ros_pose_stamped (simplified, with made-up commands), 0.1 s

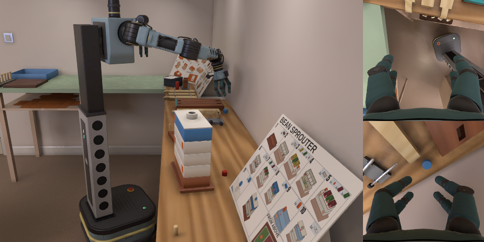R 598 -277 129, 19 -24 -95, 89 45 7, 43, tips 19 -30 131, 19 30 131, -19 29 131, -19 -30 131. L 342 309 302, 0 0 -100, -34 -94 0, 112, tips 19 66 131, 19 -66 131, -19 -66 131, -19 66 131. Base. Camera -477 -1650 543, 47 82 -32, 87 -49 1
right_pose: {position: {x: 0.5980, y: -0.2774, z: 0.1288}, orientation: {x: 0.521, y: 0.840, z: -0.051, w: 0.144}}
right_gripper: {position: 0.0433}
right_thumb: {thumb_x: 0.0186, thumb_y: -0.0296, thumb_z: 0.1308}
right_index: {index_x: 0.0186, index_y: 0.0299, index_z: 0.1310}
right_middle: {middle_x: -0.0186, middle_y: 0.0293, middle_z: 0.1308}
right_ring: {ring_x: -0.0186, ring_y: -0.0298, ring_z: 0.1307}
left_pose: {position: {x: 0.3424, y: 0.3094, z: 0.3020}, orientation: {x: -0.985, y: 0.173, z: -0.002, w: 0.001}}
left_gripper: {position: 0.1117}
left_thumb: {thumb_x: 0.0186, thumb_y: 0.0661, thumb_z: 0.1310}
left_index: {index_x: 0.0186, index_y: -0.0661, index_z: 0.1310}
left_middle: {middle_x: -0.0186, middle_y: -0.0661, middle_z: 0.1310}
left_ring: {ring_x: -0.0186, ring_y: 0.0661, ring_z: 0.1310}
base: {forward: 0.0000, left: 0.0000, turn_left: 0.000}

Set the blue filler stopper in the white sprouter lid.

right_pose: {position: {x: 0.6159, y: -0.2847, z: 0.0902}, orientation: {x: 0.520, y: 0.840, z: -0.050, w: 0.145}}
right_gripper: {position: 0.0432}
right_thumb: {thumb_x: 0.0190, thumb_y: -0.0294, thumb_z: 0.1308}
right_index: {index_x: 0.0186, index_y: 0.0300, index_z: 0.1311}
right_middle: {middle_x: -0.0186, middle_y: 0.0289, middle_z: 0.1311}
right_ring: {ring_x: -0.0186, ring_y: -0.0300, ring_z: 0.1307}
left_pose: {position: {x: 0.3425, y: 0.3093, z: 0.3020}, orientation: {x: -0.985, y: 0.173, z: -0.001, w: 0.002}}
left_index: {index_x: 0.0186, index_y: -0.0662, index_z: 0.1310}
left_middle: {middle_x: -0.0186, middle_y: -0.0662, middle_z: 0.1310}
base: {forward: -0.0001, left: -0.0002, turn_left: 0.000}
